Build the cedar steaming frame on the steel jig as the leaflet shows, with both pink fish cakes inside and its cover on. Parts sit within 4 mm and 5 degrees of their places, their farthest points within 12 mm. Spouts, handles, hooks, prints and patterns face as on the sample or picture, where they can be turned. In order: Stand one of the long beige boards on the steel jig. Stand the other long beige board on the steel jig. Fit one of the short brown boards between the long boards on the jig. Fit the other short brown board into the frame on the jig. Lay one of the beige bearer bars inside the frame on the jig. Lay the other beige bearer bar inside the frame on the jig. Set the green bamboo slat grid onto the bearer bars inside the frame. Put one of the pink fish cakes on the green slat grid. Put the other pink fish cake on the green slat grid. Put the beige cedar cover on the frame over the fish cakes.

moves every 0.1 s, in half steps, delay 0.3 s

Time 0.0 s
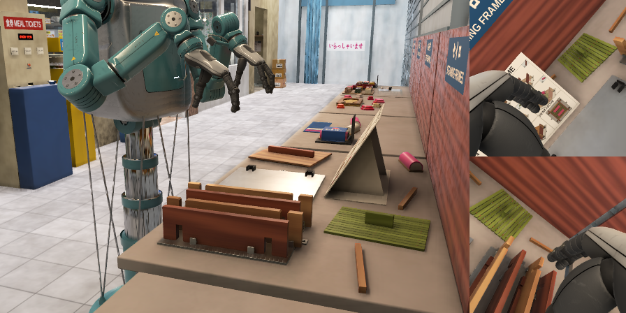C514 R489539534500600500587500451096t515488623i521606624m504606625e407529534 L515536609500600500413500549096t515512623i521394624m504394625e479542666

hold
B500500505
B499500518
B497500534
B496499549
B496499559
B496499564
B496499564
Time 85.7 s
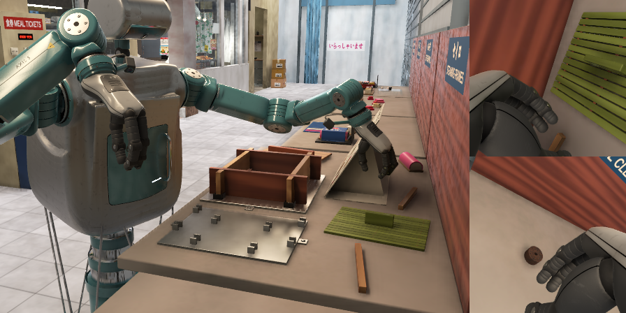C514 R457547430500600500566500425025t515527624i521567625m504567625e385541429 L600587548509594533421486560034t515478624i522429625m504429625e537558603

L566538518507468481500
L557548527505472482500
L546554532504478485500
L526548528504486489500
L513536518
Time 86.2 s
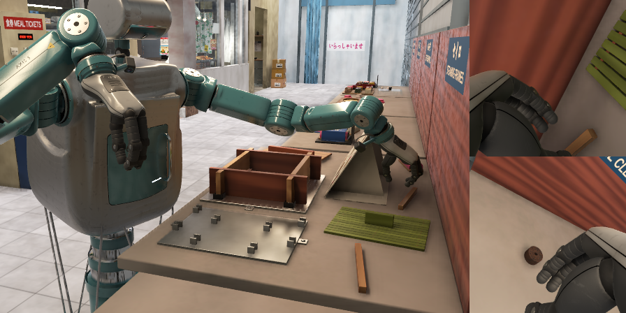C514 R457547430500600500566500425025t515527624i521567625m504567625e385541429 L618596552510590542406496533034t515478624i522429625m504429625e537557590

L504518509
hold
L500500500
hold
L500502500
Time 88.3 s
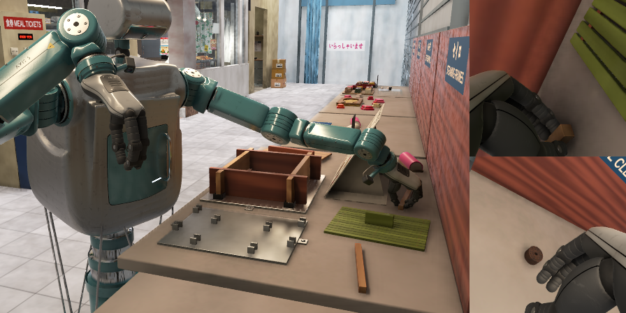C514 R457547430500600500566500425025t515527624i521567625m504567625e385541429 L621612556512589544404500526010t515466623i521443624m504440625e535562586

L491470476
L478460448t500490497i500506498m500504498
L464458428500502500500t500491497m500504499e501486473
L452462416499504498500
L442470414499506498500
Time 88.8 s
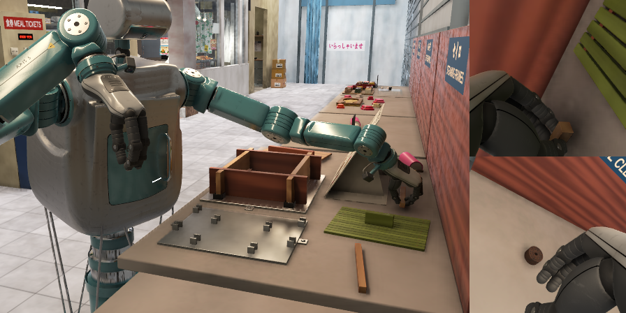C514 R457547430500600500566500425025t515527624i521567625m504567625e385541429 L619607550512589544403500526009t516465623i521441625m504441624e535561584

L432476415500508500500t500490497i500508497
L422480424500510500500
L410486436500510500500
L404492450500510500500t500489497i499509497m500505498
L397502469500510500500t500487496i499510497e492528517
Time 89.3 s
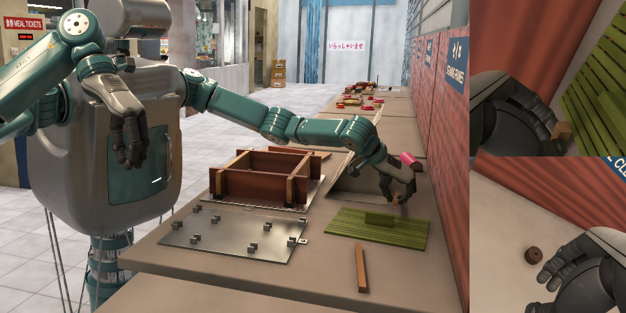C514 R457547430500600500566500425025t515527624i521567625m504567625e385541429 L602599528516589542405501533008t515465623i522441625m504442625e533562577

L394512486498510501500t500485495i499511496m501506498e492532526
L406528502498508501500t501484494e488536530
L427542510501504502500i499512495m501507497e486536526
L456546510501502502500
L483538506t502487496i499511496m500506497
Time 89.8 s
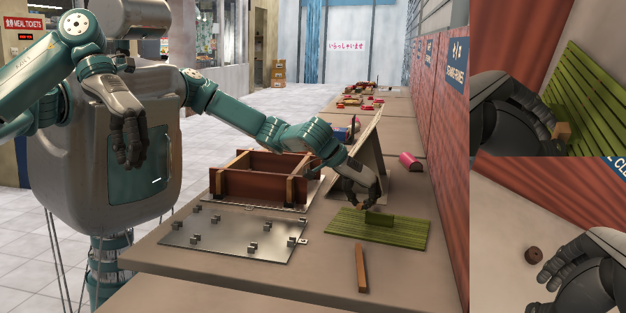C514 R457547430500600500566500425025t515527624i521567625m504567625e385541429 L578600520520590540409502541008t514464623i521442625m504442625e531568581

L496520502t502490497i499508497m500505498
hold
hold
hold
L500506500
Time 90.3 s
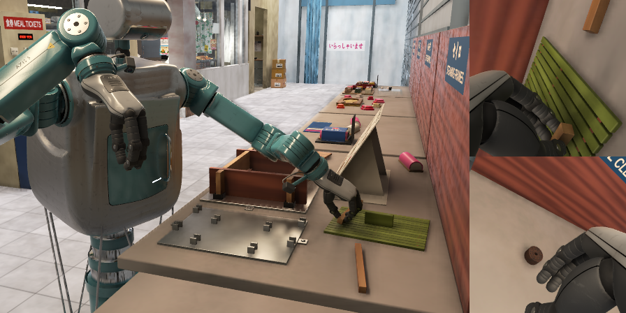C514 R457547430500600500566500425025t515527624i521567625m504567625e385541429 L570608522520589540409502542008t514465624i521442625m505442625e529575585

L500512500
L500512500
L500508500t501491497i500506498m500503499
Lt500497499i500502499m500501499
Lt500501500i500499500m500499500
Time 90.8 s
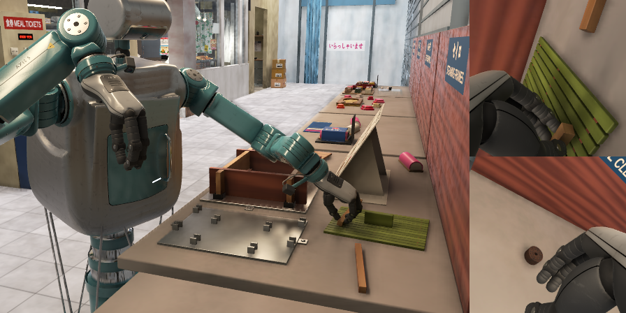C514 R457547430500600500566500425025t515527624i521567625m504567625e385541429 L570610522520589540409502542008t515465624i521442625m504442625e528575585

Lt500501500i500498500m500498500
L499506503t500501500i500498500m500497501
Lt500502500i500497500m500497501
Lt501506500i500494500m500492501
Lt501507500i500493500m500490500
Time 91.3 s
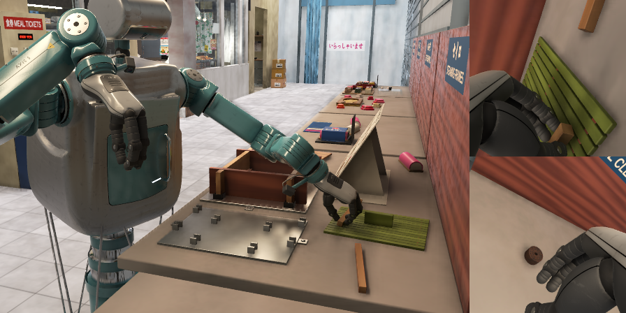C514 R457547430500600500566500425025t515527624i521567625m504567625e385541429 L570610522520590540409502542012t514468624i521440625m504441624e528575585

Li500492501m500493500
Li500493501m500497500
hold
L502500499i500496501
L503498501
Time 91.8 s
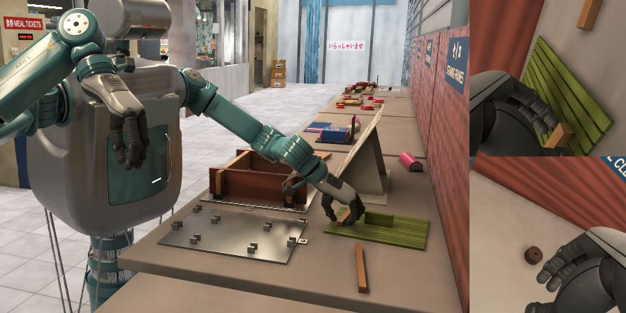C514 R457547430500600500566500425025t515527624i521567625m504567625e385541429 L570610522520590540409502542028t515475624i521433625m504431625e528575585

L506494508495502504500
L511490519490502507500
L518486534481504511500i500502500
L523484544474506515500
L526486552470506516500
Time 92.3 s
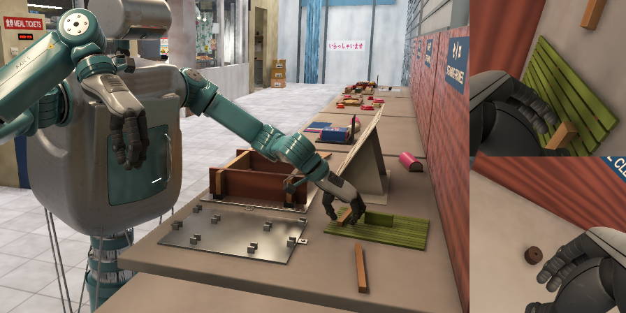C514 R457547430500600500566500425025t515527624i521567625m504567625e385541429 L571610523519591537410501543030t515475624i521429626m504431625e528575586

L528488551470506516500
L526492547472506515500
L522496543474506515500
L517500532481504511500e496484553
L512500521488502508500e497486532
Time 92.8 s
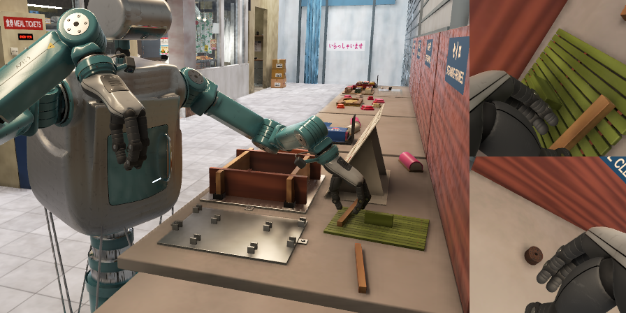C514 R457547430500600500566500425025t515527624i521567625m504567625e385541429 L577606535506599511412500548029t515475624i521431626m504431625e529573609

L507500510
L502500504498500501500
hold
hold
L499506498
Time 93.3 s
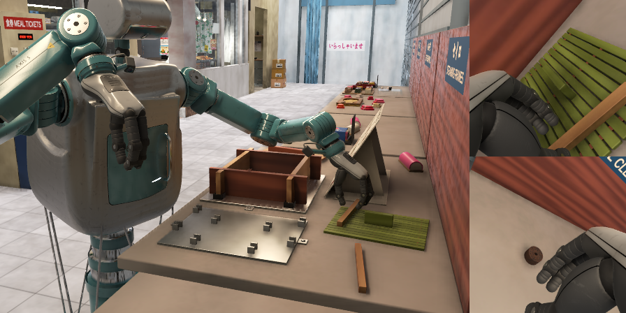C514 R457547430500600500566500425025t515527624i521567625m504567625e385541429 L580606540500600500413500550029t515475624i521431626m504431625e528571617

L498514496
L499520498
L500520500t500499501i500505500m500502501
L500516500t500493501i500510500m500508501
L500510500t500489500i500507499m500512500
L500506500t500489500i500508500m500506500
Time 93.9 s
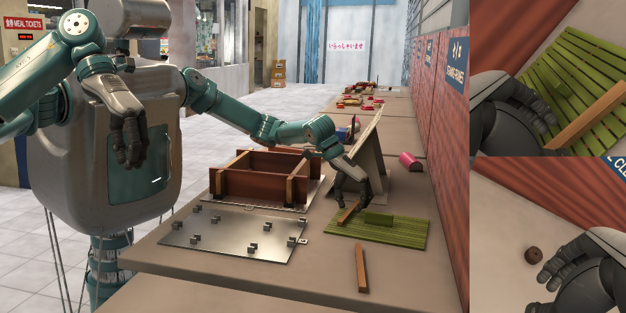C514 R457547430500600500566500425025t515527624i521567625m504567625e385541429 L580609539500600500413500550029t515475624i521431626m504431625e527572617

Lt500495500i500505500m500505500
Lt501497499i500502499m500502499
Lt501491496i500506496m500505497
Lt502486495i499508496m500505497
hold
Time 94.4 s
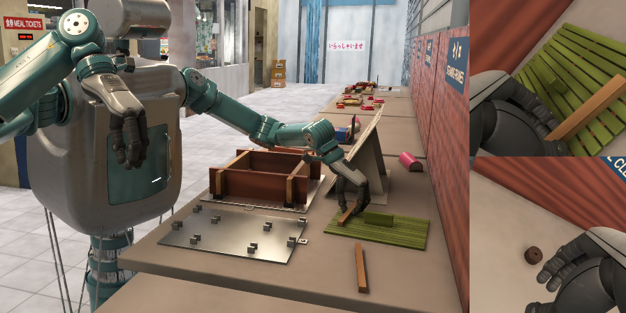C514 R457547430500600500566500425025t515527624i521567625m504567625e385541429 L580611539500600500413500550011t515467625i521441626m504441626e527573617

Lt502483494i499510497m500505498
Lt502482494m500506498
Lt502482493i500512496
hold
L500500500
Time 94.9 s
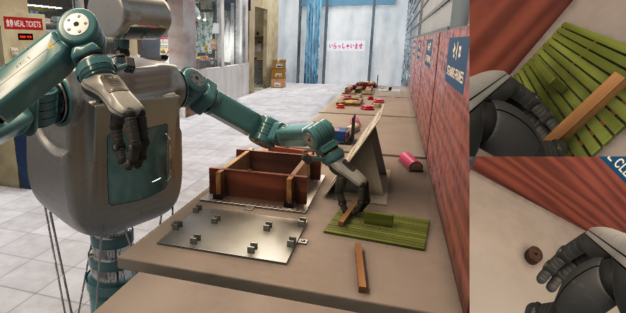C514 R457547430500600500566500425025t515527624i521567625m504567625e385541429 L580611539500600500413500550009t515466624i521442625m504442625e527573617

L500490500
L496476500
L476454491500506500500
L451440485502514499500t501483494m501507497
L430434493502524499500
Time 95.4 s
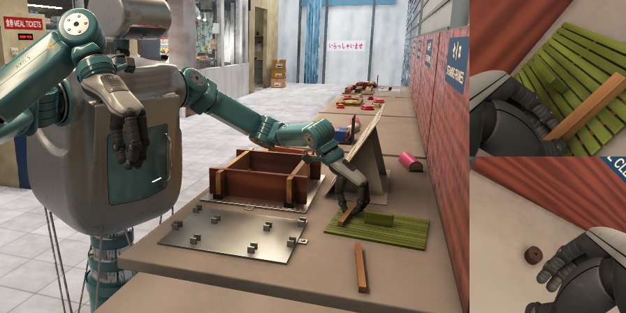C514 R457547430500600500566500425025t515527624i521567625m504567625e385541429 L579610539500600500413500550009t515465624i522442625m504442625e528572617

L422436508504532498500
L420442526504536500500
L418450538505538502500
L423458552505538502500
L427464561504538503500
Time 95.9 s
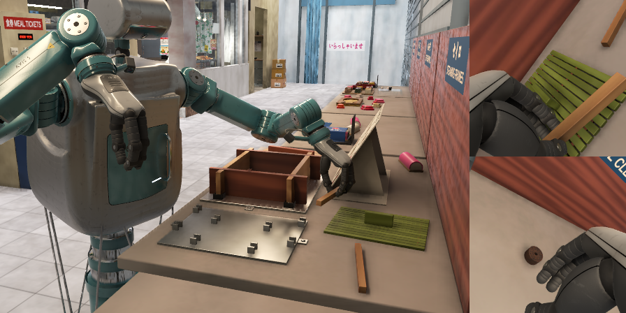C514 R457547430500600500566500425025t515527624i521567625m504567625e385541429 L566595538501600502422500563009t515465624i522442625m504442625e529568621

L432470567504536503500
L440478570504534503500
L449484561505530502500
L458488553504526503500e448318549
L466490549504524503500
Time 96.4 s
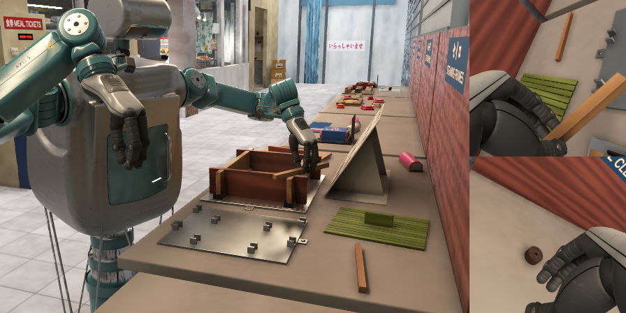C514 R457547430500600500566500425025t515527624i521567625m504567625e385541429 L544584554502600505451497587009t515465624i522442625m504442625e521545647

L469490556501524502500
L463492572504530503500
L460492589505534502500
L463496597505536502500
L469502598504536503500
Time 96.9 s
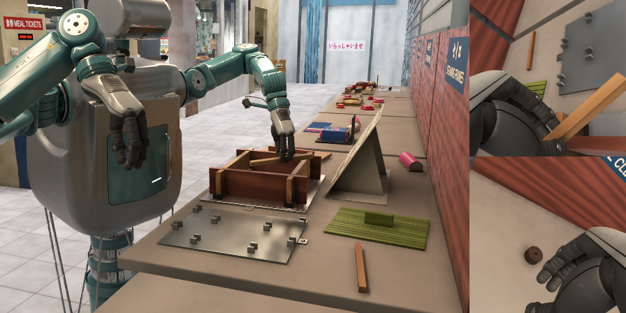C514 R457547430500600500566500425025t515527624i521567625m504567625e385541429 L535581568503600508471493596009t515465624i522442625m504442625e509512655

L478506599504538505500
L487510601506538504500
L501516601507538506500
L517520598507536506500
L534524583506530504500
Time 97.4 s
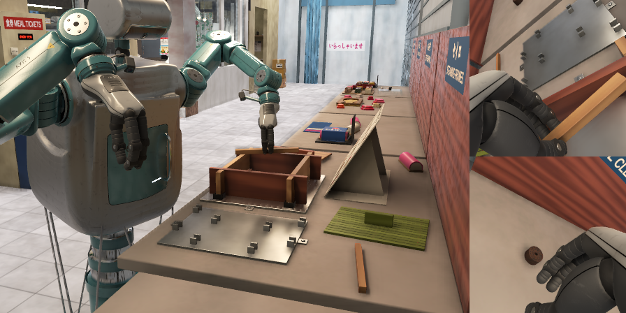C514 R457547430500600500566500425025t515527624i521567625m504567625e385541429 L525581596505599510507490599009t515465624i522442625m504442625e483506665

L541526565505520502500
L531526538505512502500
L517522517
L507512506
hold
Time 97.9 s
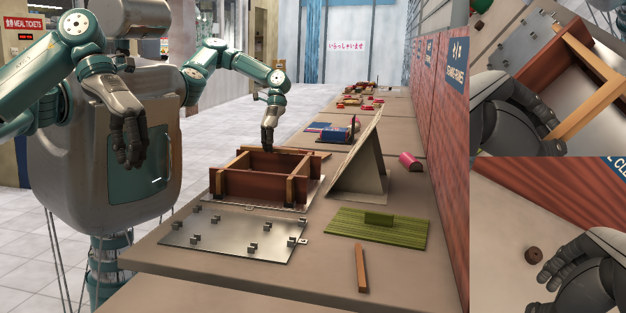C514 R457547430500600500566500425025t515527624i521567625m504567625e385541429 L532587617505599512531487594009t515465624i522442625m504442625e484512667

hold
hold
L504508498501502497500
L505520497503504496500
L504536498
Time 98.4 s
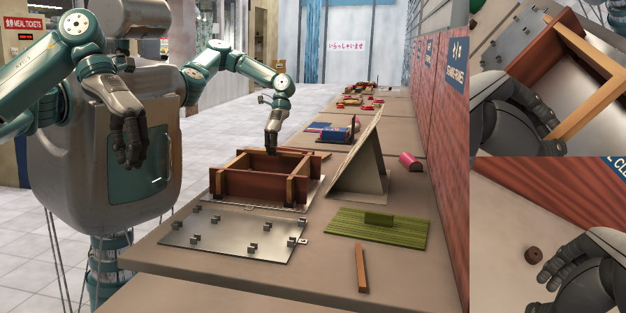C514 R457547430500600500566500425025t515527624i521567625m504567625e385541429 L533589618505599513533486593009t515465624i522442625m504442625e486512667

L502550499504500498500
L503556501
L500554500504500498500
L500544500
L499532498
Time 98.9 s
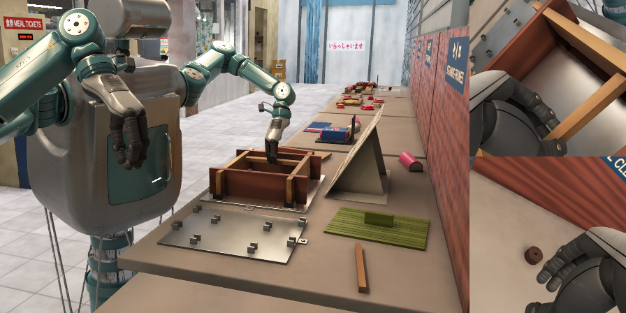C514 R457547430500600500566500425025t515527624i521567625m504567625e385541429 L534599618507599516534483593009t515465624i522442625m504442625e490515666

L498518496
L499510494
L499508494
L497510495498500501500
L499508503486500504500
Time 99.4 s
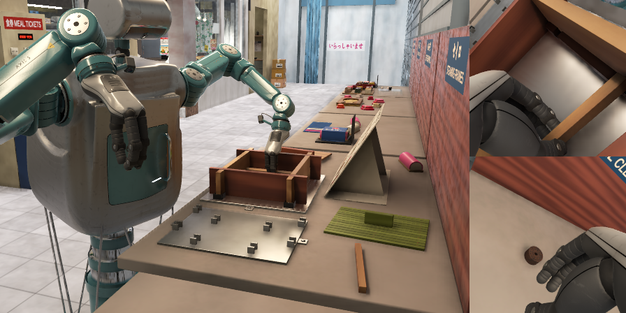C514 R457547430500600500566500425025t515527624i521567625m504567625e385541429 L534606618507598517534482592009t515465624i522442625m504442625e494517665

L502504508476500509500
L503502507479500507500
Lt502483495
hold
hold
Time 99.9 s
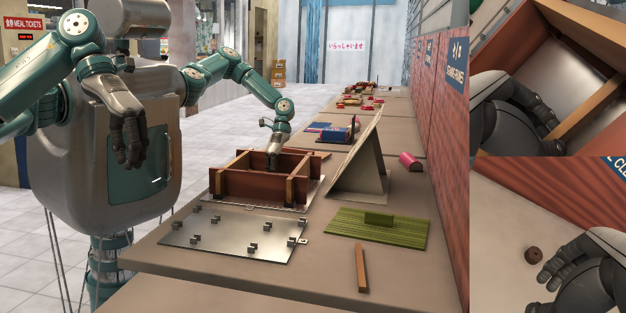C514 R457547430500600500566500425025t515527624i521567625m504567625e385541429 L534608618503600506534493594009t515466624i522442625m504442625e493519666

R500480500e504484498 Lt501491497i499505498m500504498
R500462500e505466497 Lt500500499i500500501m500501500
R501458502e504460498 L500498500t500501500i500499500m500499500
R500464500e502468499 L501494502t500501500i500498500m500498500
R500478500e500480500 L501478502t500501500i500498499m500497500
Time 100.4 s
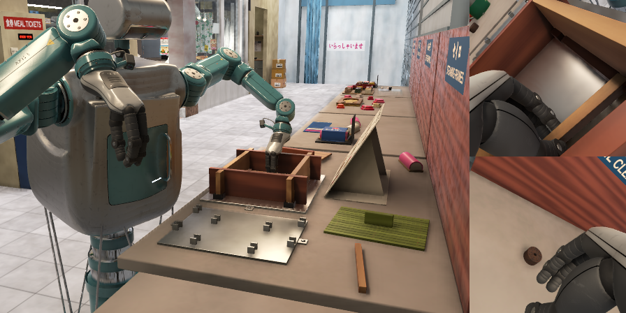C514 R457544430500600500566500425025t515527624i521567625m504567625e385540429 L534608618503600504534495594010t515467624i521442625m504442625e493520666

Re500492500 L500458500t500502500i500497500m500497500
L499432498t500504500i500495500m500495500
L500412500t500503500
L500404500
L500412500
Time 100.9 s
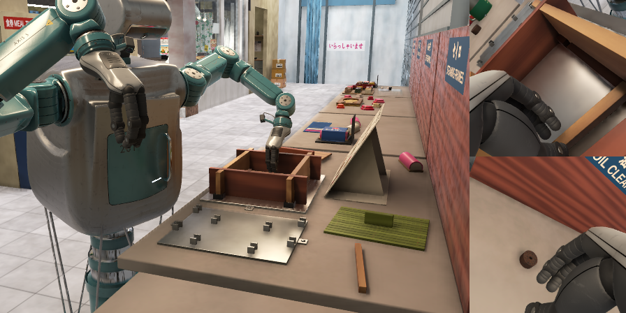C514 R457538430500600500566500425025t515527624i521567625m504567625e386533428 L534599618503600504534495594018t515470624i521437625m504437626e490517667

L500434500
L500458500
L500480500
hold
hold
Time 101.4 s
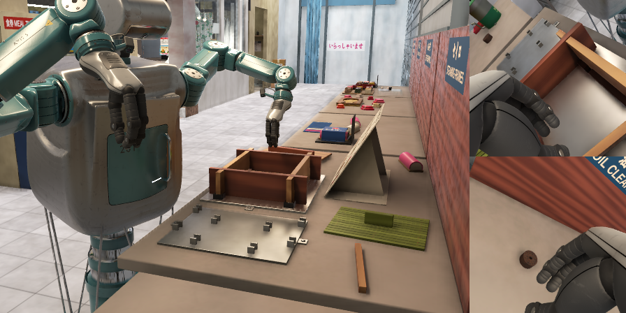C514 R457538430500600500566500425025t515527624i521567625m504567625e386533428 L534579618503600504534495594022t515472624i521435625m504435626e483513667

L502500499
hold
B500500505
B500500513
B500500522
B500500531
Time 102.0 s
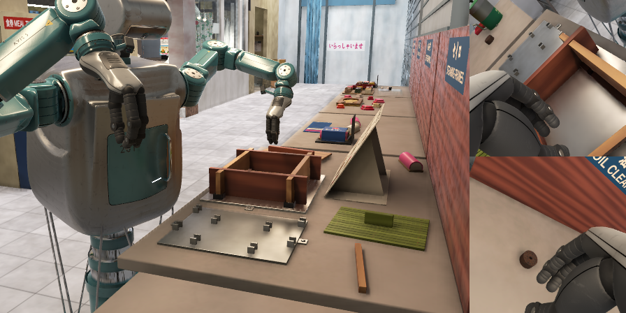C514 R457538430500600500566500425025t515527624i521567625m504567625e386533428 L534578618503600504534495594022t515472624i521435625m504435626e483513668

B500500540
B500499547
R500500500 B500499554
B501500561
B501500566
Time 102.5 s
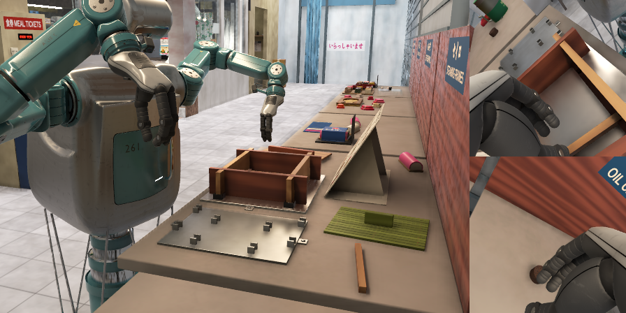C514 R472538436500600500574500433025t515527624i521567625m504567625e404533426 L527578632502600504523495597022t515472624i521435625m504435626e469513676

B500500571
B500499574
B500499577
B501500579
B501500579
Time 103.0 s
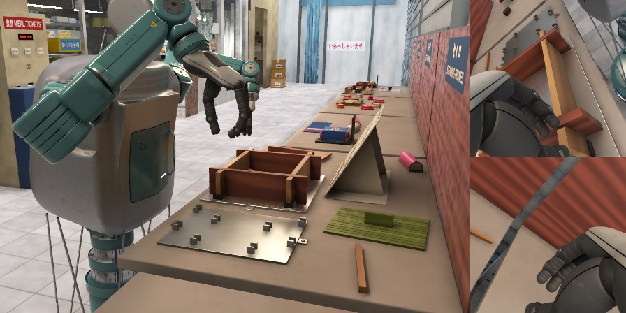C514 R500538453500600500587500451025t515527624i521567625m504567625e433533428 L510578656501600505501495600022t515472624i521435625m504435626e445513686

B500499578
B500499576
B500500574
B500500570
B501500565
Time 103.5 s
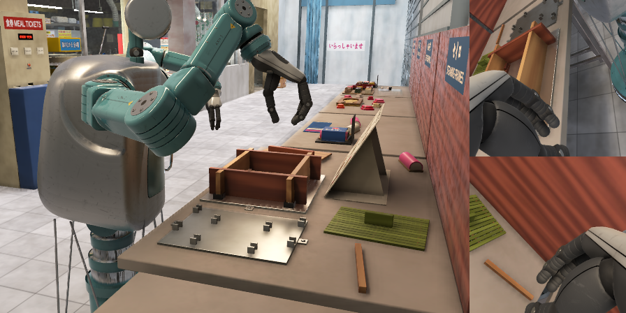C514 R531538488500600500598500482025t515527624i521567625m504567625e480533445 L474578683500600505468495595022t515472624i521435625m504435626e399513690

B501499559
B500499553
B500500546
B500500538
B500500529
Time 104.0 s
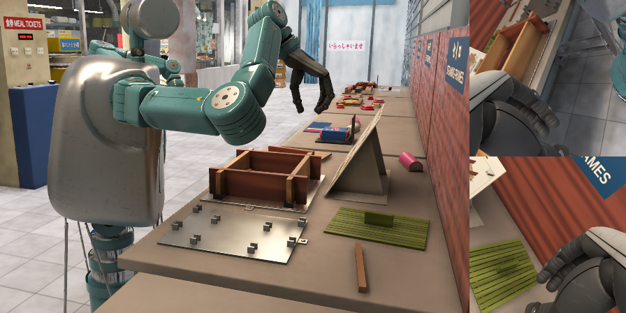C514 R547538521500600500600500508025t515527624i521567625m504567625e507533465 L442578695499600505445495583022t515472624i521435625m504435626e369513683

B500500521
B500500512
hold
hold
B500500500
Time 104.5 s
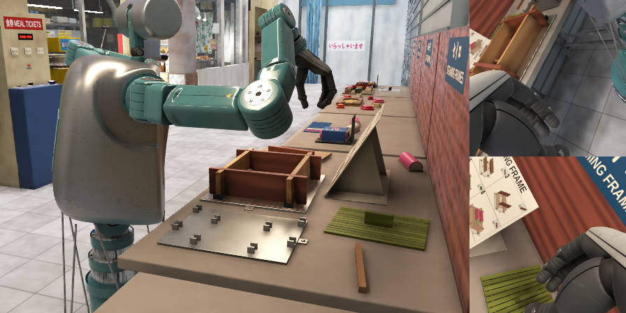C514 R551538537500600500598500519025t515527624i521567625m504567625e517533475 L426578698498600504436495576022t515472624i521435625m504435626e358513679

E489500
E466500
E434500
E403500
E377500
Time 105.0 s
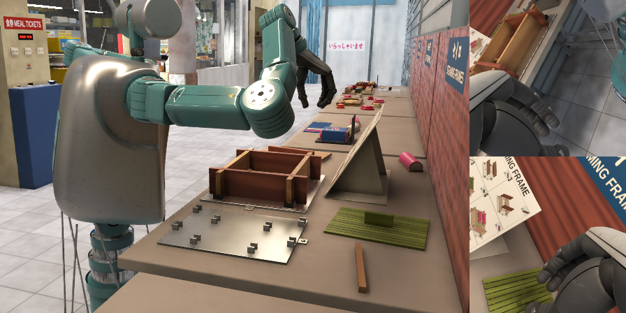C514 R551538539500600500598500520025t515527624i521567625m504567625e517533476 L425578698498600504435495576022t515472624i521435625m504435626e357513678

E360500
E352500
E354500
E367500
E390500
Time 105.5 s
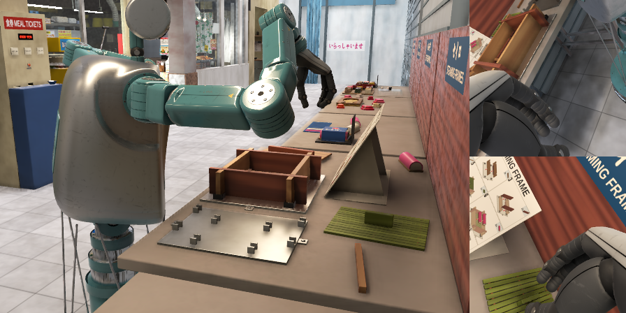C514 R551538539500600500598500520025t515527624i521567625m504567625e517533476 L425578698498600504435495576022t515472624i521435625m504435626e357513678

E421500
E454500
hold
hold
hold
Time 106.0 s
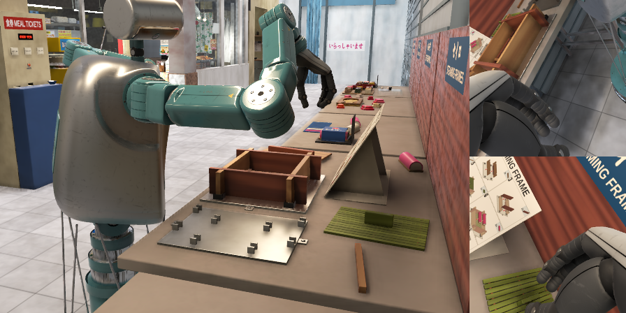C514 R551538539500600500598500520025t515527624i521567625m504567625e517533476 L425578698498600504435495576022t515472624i521435625m504435626e357513678

hold
hold
hold
R510510490t500498500i500501500m500501500e490498485
R520524476500502500500e478500466
R531538459500506500500i500501500e469508455
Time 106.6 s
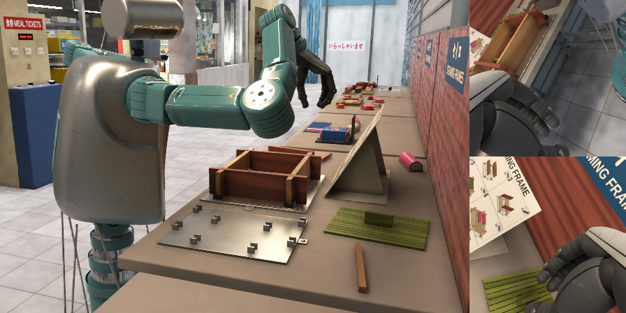C514 R551538539500600500598500520025t515527624i521567625m504567625e517533476 L425578698498600504435495576022t515472624i521435625m504435626e357513678

R540550447500508500500
R542558438500512500500
R541562430500514500500
R536562427500512500500
R535562425502512499500
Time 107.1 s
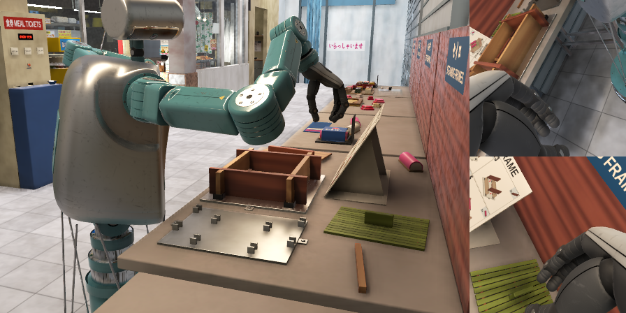C514 R560549527500600500599500514028t515525624i521568625m504568625e509536465 L425578698498600504435495576022t515472624i521435625m504435626e357513678

R531562426502514499500
R529562425499514498500
R525562423499514498500
R522562423500514500500
R517562422500514500500
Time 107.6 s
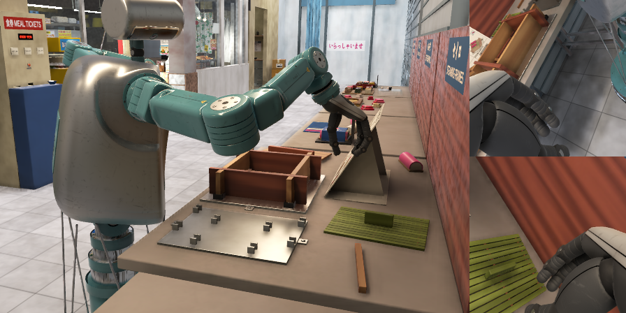C514 R569566507500600500600500502028t515525624i521568625m504568625e497538454 L425578698498600504435495576022t515472624i521435625m504435626e357513678

R514564422500512500500
R510566423500512500500
R504566422500514500500
R497566423499514498500
R489564426499512498500
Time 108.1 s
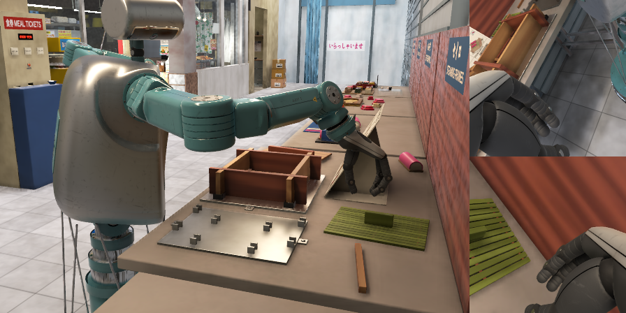C514 R573581488500600500600500491028t515525624i521568625m504568625e489536449 L425578698498600504435495576022t515472624i521435625m504435626e357513678

R478560438502510499500
R468554451502508499500
R472540471
R481526489500502500500
R492514499
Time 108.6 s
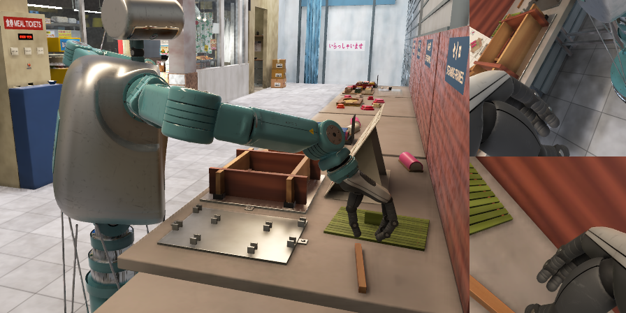C514 R569600468500600501598500479028t515525624i521568625m504568625e480530445 L425578698498600504435495576022t515472624i521435625m504435626e357513678

R497504500
hold
hold
R502512499498500501500
R500524497
R500534497
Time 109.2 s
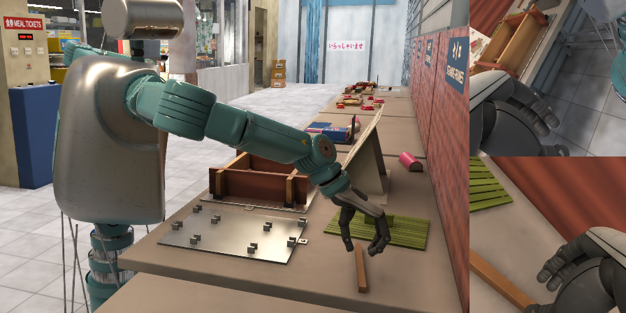C514 R566604467500600501598500479028t515525624i521568625m504568625e479529445 L425578698498600504435495576022t515472624i521435625m504435626e357513678

R500536500t500503500i500497500m500497500
R501530502t500509500i500491500m500491500
R500518500t500505500i500495500m500497500
R500508500t501506499i500496499m500498499
Rt500501500i500497500m500497500
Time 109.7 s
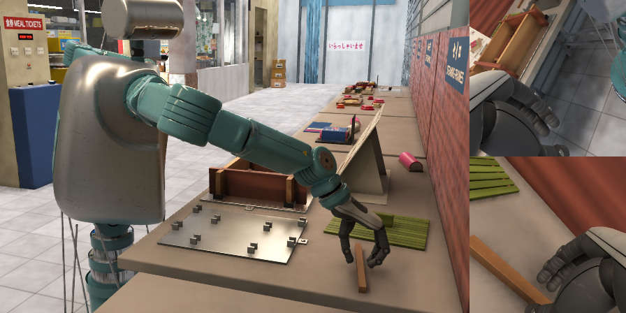C514 R567611467500600500598500479021t515528624i521565626m504565626e482532446 L425578698498600504435495576022t515472624i521435625m504435626e357513678

Rt500503500i500495500m500495500
R500500500t500503500
Rt500501500i500498500m500499500
R500502500t501508498i500495498m500498499
Rt501515495i499490496m500496498
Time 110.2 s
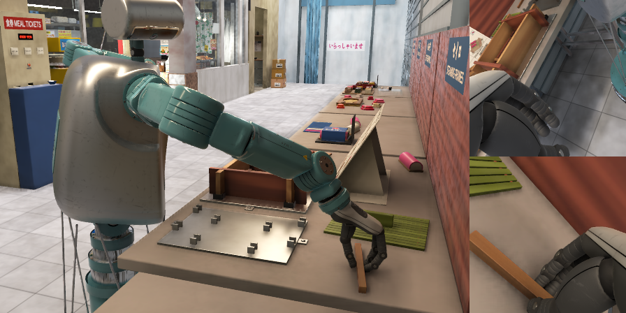C514 R567612466500600500598500479011t515533624i521559626m504559626e482533446 L425578698498600504435495576022t515472624i521435625m504435626e357513678

Rt502518493i499488495m500494497
hold
Rt502518493i499487495m500493497
R500498500t502518494
R500488500
R498476504
R492458522500496500500
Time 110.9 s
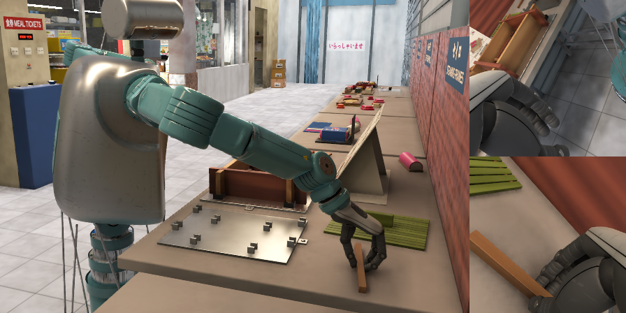C514 R567612467500600500598500479009t515534624i521558625m504558625e482533446 L425578698498600504435495576022t515472624i521435625m504435626e357513678

R484444544498488501500
R474444567498480501500
R470456584498472501500
R466464592497466503500
R466468595497464503500
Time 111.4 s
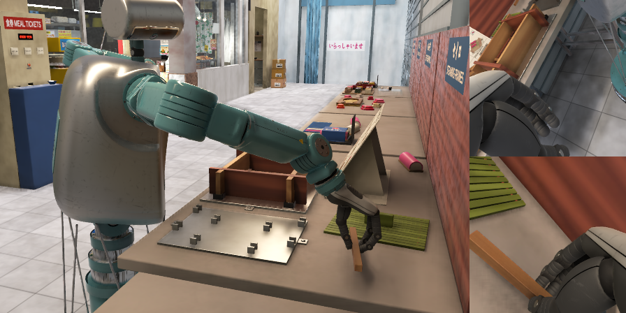C514 R563601475500600499599500487009t515534624i520558625m504558625e479529445 L425578698498600504435495576022t515472624i521435625m504435626e357513678

R466470597497464503500
R466474597497464503500
R464476596498464504500
R464478596498464504500
R466480597498464504500
